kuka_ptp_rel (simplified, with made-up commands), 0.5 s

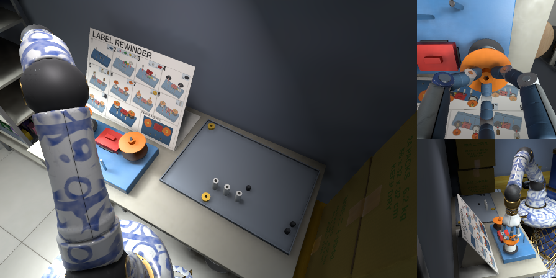R joints -17 37 24 77 -15 69 2, 518 281 130, 0 -1 -100, 76 65 0, 15, tips 0 -16 146, 14 8 146, -13 7 146. Torso joints 505. Camera -12 -192 756, 61 5 -79, 12 -99 4

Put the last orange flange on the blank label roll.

PTP_REL {A1 -0.03, A2 0.57, A3 -0.22, A4 0.98, A5 -0.23, A6 -1.51, A7 0.19}
GRIP(0.5)
